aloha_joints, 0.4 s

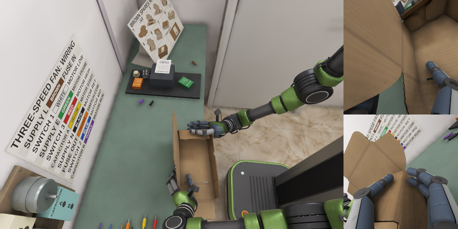R joints -6 1 45 146 -83 -32, 546 -98 934, 97 20 12, 23 -72 -65, 28, tips 0 -24 146, 12 21 146, -12 22 147. L joints 9 23 50 43 -98 -50, 595 99 914, 36 -87 -34, -78 -8 -62, 50, tips 0 63 144, 12 -6 144, -12 -3 143. Torso joints 756. Base. Camera 559 306 1706, 9 -52 -85, -99 -12 -4
[0.159, 0.398, 0.881, 0.745, -1.704, -0.870, 0.40, 0.000, 0.063, 0.144, 0.012, -0.006, 0.144, -0.012, -0.003, 0.143, -0.099, 0.022, 0.788, 2.546, -1.444, -0.558, 0.22, 0.000, -0.024, 0.146, 0.012, 0.021, 0.146, -0.012, 0.022, 0.147, 0.756, 0.000, 0.000, 0.000]

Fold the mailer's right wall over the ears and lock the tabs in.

[0.151, 0.371, 0.887, 0.723, -1.633, -0.911, 0.59, 0.000, 0.089, 0.135, 0.012, -0.005, 0.144, -0.012, -0.003, 0.144, -0.099, 0.043, 0.771, 2.542, -1.442, -0.552, 0.22, 0.000, -0.024, 0.146, 0.012, 0.021, 0.146, -0.012, 0.020, 0.147, 0.755, 0.000, 0.000, 0.000]
